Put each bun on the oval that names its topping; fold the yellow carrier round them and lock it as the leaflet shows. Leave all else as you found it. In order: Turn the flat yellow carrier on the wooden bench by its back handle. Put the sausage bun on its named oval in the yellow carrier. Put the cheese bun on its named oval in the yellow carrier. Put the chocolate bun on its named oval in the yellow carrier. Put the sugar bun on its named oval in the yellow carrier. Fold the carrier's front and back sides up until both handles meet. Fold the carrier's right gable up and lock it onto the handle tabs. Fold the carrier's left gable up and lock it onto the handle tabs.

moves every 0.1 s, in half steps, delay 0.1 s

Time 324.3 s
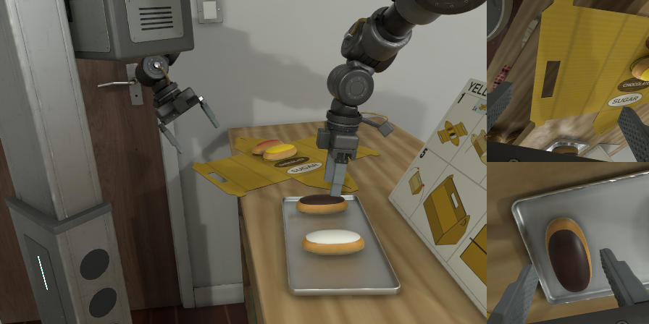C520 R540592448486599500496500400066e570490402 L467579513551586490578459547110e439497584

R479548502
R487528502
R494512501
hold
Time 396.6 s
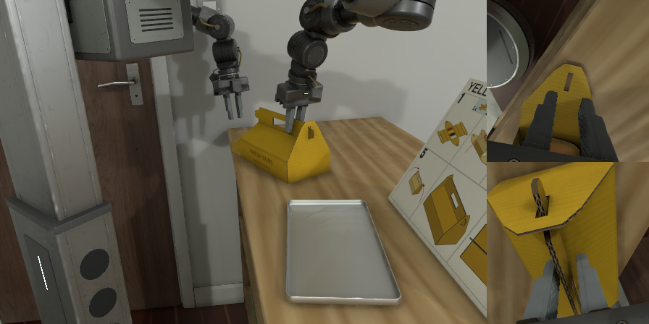C520 R528575511486596526412500453005e571497443 L490583582509598483588500547024e429485594

hold
R499494498 L500500500
R507472492 L505502497497500499500
R517448481 L513502494494500496500
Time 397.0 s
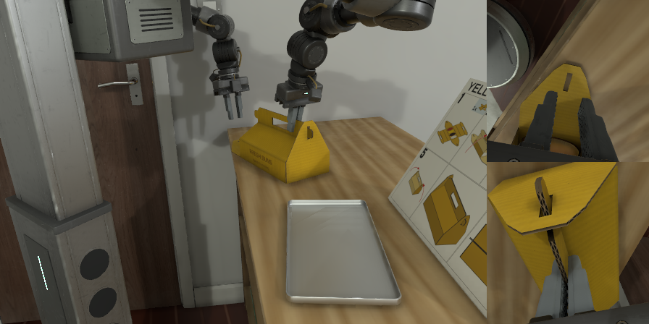C520 R528573510486596525412500453003e571496443 L490583582509598483588500547024e429486594

R533448466 L520504490491500495500
R540462454 L523504487491500495500
R543474450 L523506487494500496500
R537478457 L517510489491500495500
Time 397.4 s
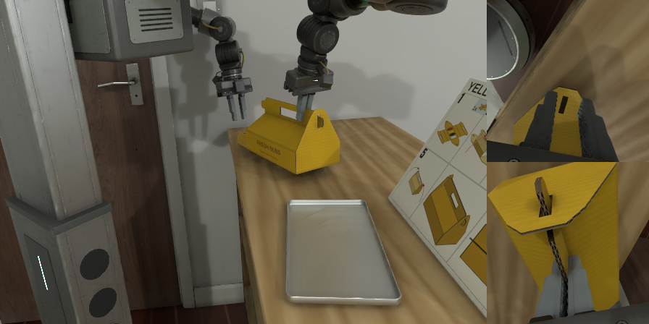C520 R535565502486596526412500453003e574490433 L494584580512597477588500547024e431488592

R523476473 L512520492484500490500
R508472489 L505530496473500486500
R498468501 L501538497470500484500
R497472504e504478500 L501536497470500484500
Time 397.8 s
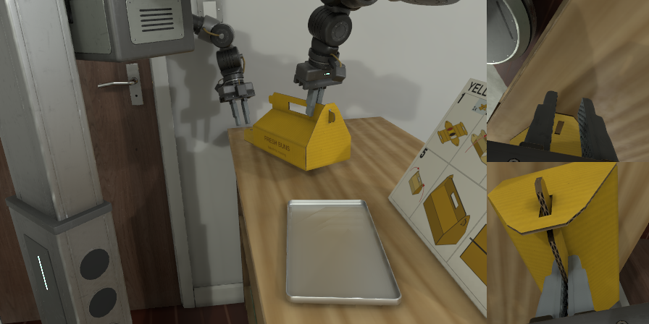C520 R538560499486596526412500453003e575486428 L496589579519591463588501547024e429494592

L503524496480500487500
R502492499
hold
hold
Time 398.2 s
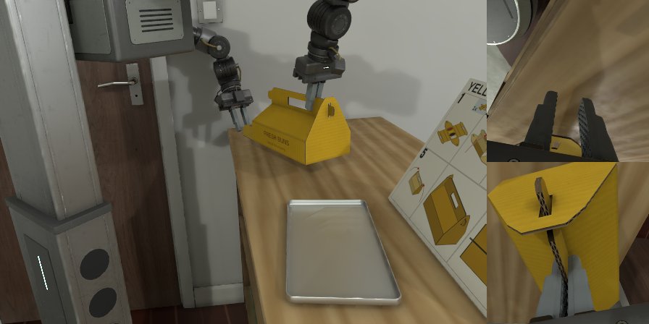C520 R538558499486596525412500453003e575484429 L496593578524586456588500547024e428499591

hold
L498500501
hold
R498498501503500501500 L498500501
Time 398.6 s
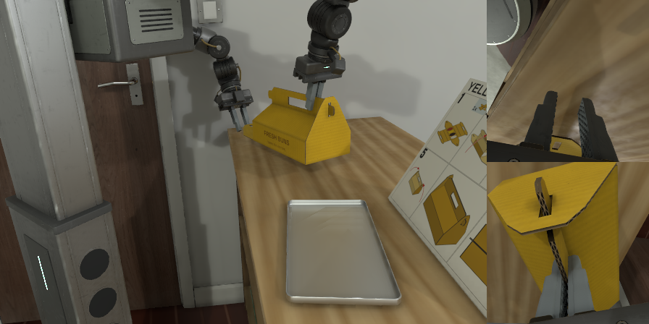C520 R538558499486596525412500453003e575484428 L496593578524586456588500547024e428499591

hold
hold
hold
L506508486
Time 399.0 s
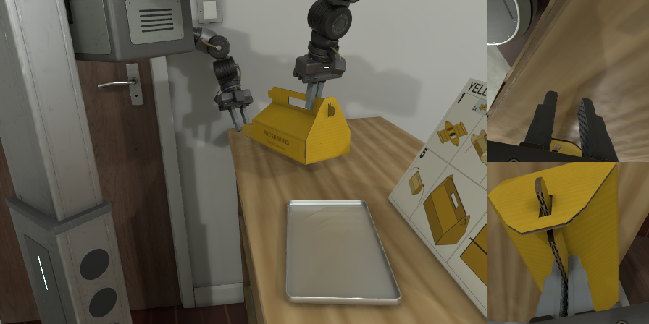C520 R538558499486596526412500453003e575484428 L496593578524587456588500547024e428499591

L513518472
L519518462
R499502498 L520508464
R497516499 L515482471
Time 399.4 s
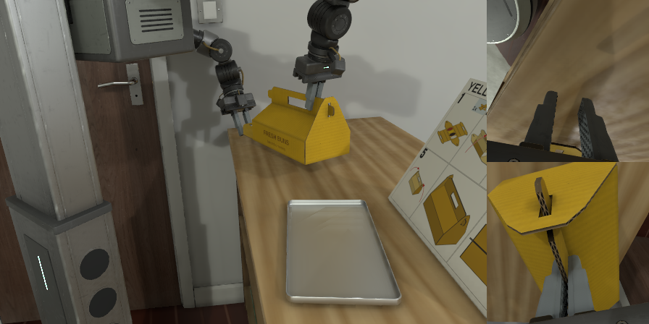C520 R538558499486596526412500453003e575484428 L499595572524586456588500547024e430501589

R498532501 L508460480
R498546501 L509448482
R498552501 L516452470
R500552500 L524456457
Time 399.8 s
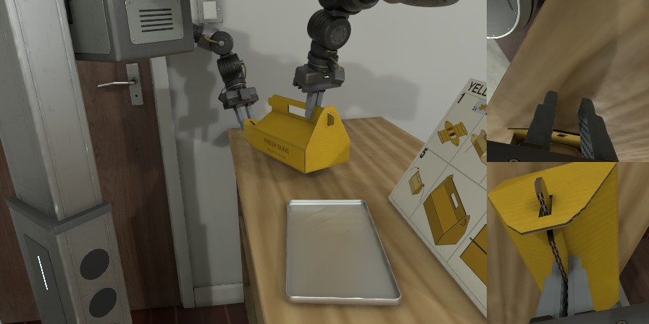C520 R538566499486596526412500453003e574489428 L501587568524587456588499547024e429497591

R500546500 L528460448
R500534500 L528464444e519480493
R497524499 L530464443498500501497
R498512501 L530464443
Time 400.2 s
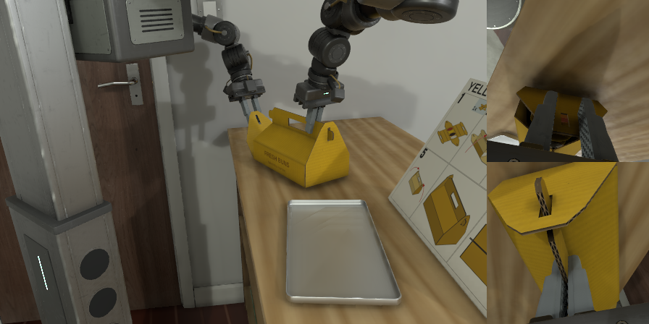C520 R538574499486595526412500453003e573494428 L507580558524587456588500547024e433494589

L530466443
R500498500 L528472444
L525480450
L521488456
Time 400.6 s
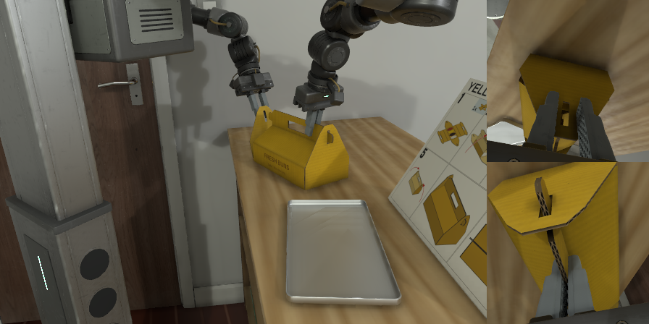C520 R538575499486595526412500453003e573494428 L512574547523586455588500547021e438492586

L520492464
L515496471
L511498477
L506500486
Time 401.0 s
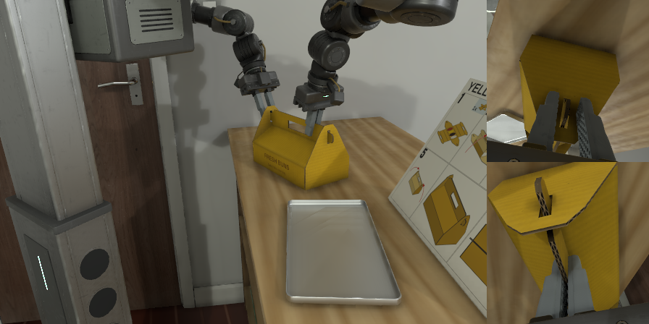C520 R538575499486596526412500453003e573494428 L516573541523586455588501547021e442492583

hold
hold
L498498501
L495498504
L495500507
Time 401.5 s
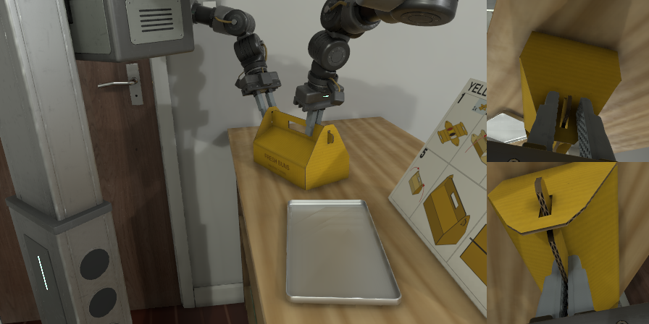C520 R538575499486596526412500453003e573494428 L516573541523586455588501547021e442493583

L496500506
hold
hold
hold
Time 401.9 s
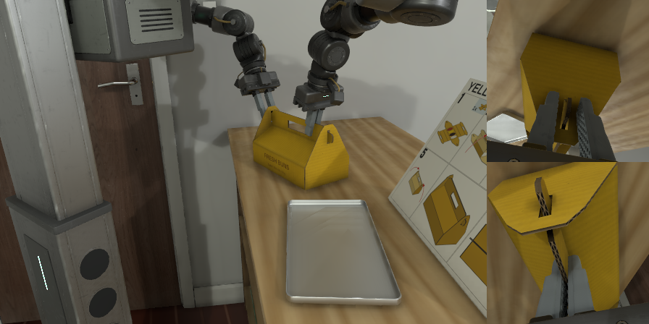C520 R538575499486595526412500453003e573494428 L515573541523586455588500547021e441493584

hold
R500500500500500500537 L497500504500500500510
R500498500 L494498510
R498492501 L488492521
R499480498500500500540 L482482531500500500537
R504460494500500500531 L475464535
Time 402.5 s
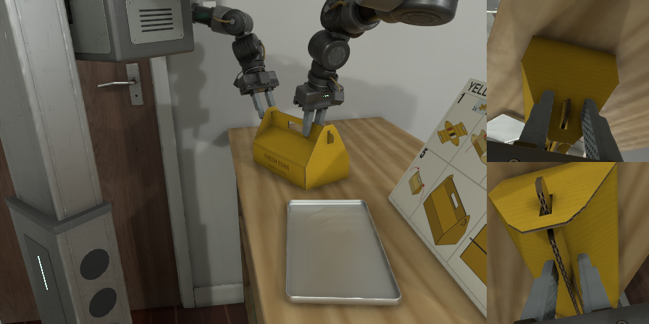C520 R538574499486596526412500453036e573493428 L514573544523586455588500547038e439491586

R506440486 L467446529
R511418477 L461428521e457450539
R513404472 L458416514
R515406471e507436472 L458418509
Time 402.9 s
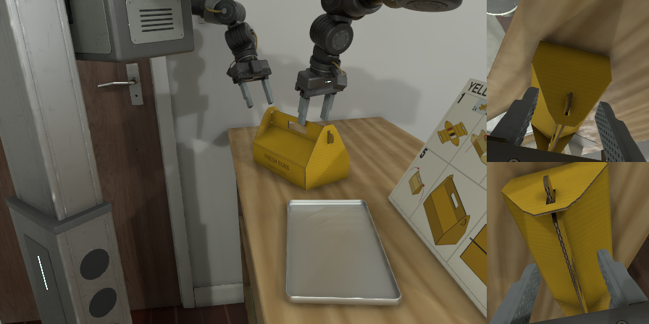C520 R540561496486595526412500453060e575485423 L508562549524586456588500547060e431483593

R512422474e505438473 L465432506
R508454485e502458486 L479460503500500500500
hold
hold
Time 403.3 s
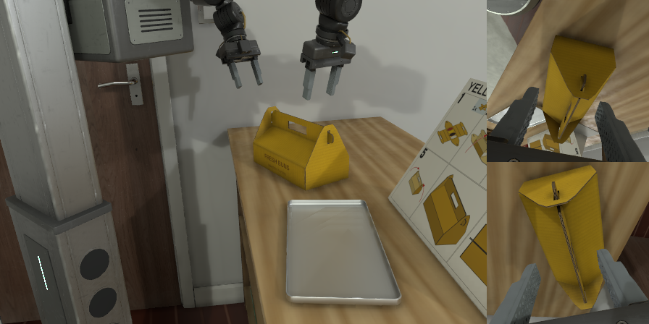C520 R542548492486596526412500453060e576476419 L502550550524586456588500548060e426478596

R500502500
L500500500
hold
hold
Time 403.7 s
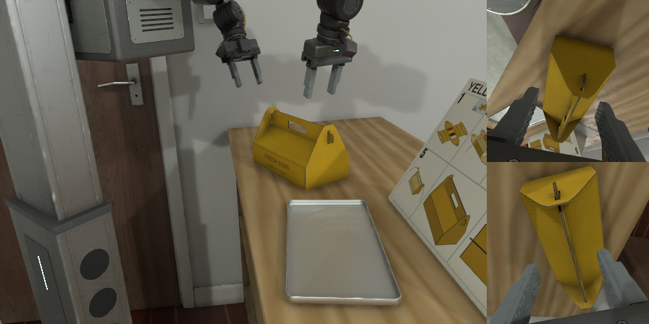C520 R542548492486596526412500453060e576476419 L502550551524586456588500547060e427478596

hold
R500498500 L500500500
hold
hold
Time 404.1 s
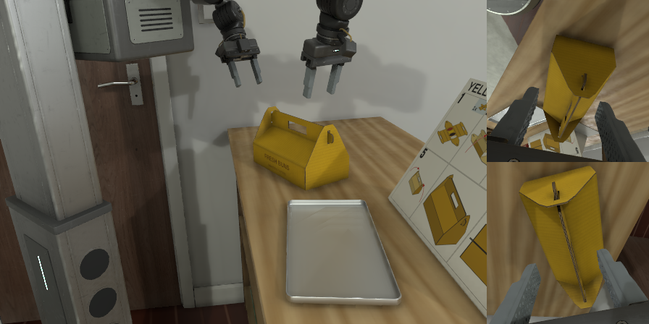C520 R542548492486596526412500453060e576476419 L502550551524586456588500547060e427478596

hold
hold
hold
hold
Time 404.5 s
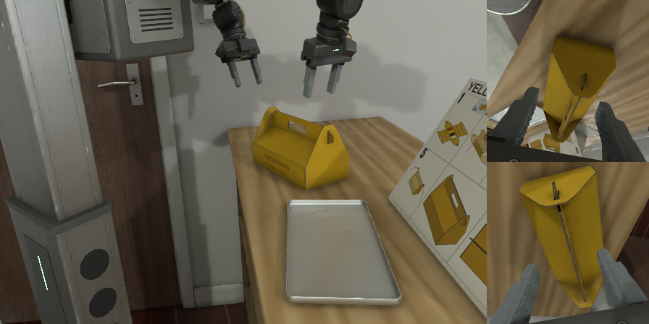C520 R542548492486596526412500453060e576476419 L502550551524586456588500547060e427478596

hold
hold
hold
hold
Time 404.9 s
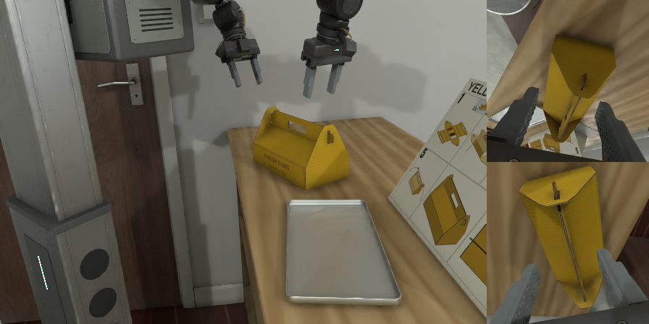C520 R542548492486596526412500453060e576476419 L502550551524586456588500547060e427478596

done
